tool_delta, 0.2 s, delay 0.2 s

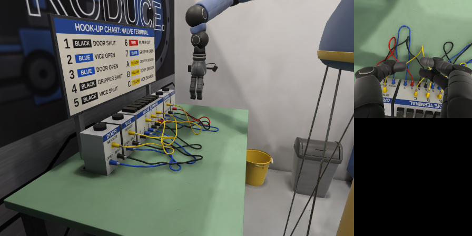R 101 258 1018, 1 100 3, -25 3 -97, 27, tips 0 -25 159, 15 24 160, -15 25 160. Base. Camera 1287, 0 33 94, 100 0 0

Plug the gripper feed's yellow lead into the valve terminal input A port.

R593419484497500505501t500500500i500500500m500500500 B500500500
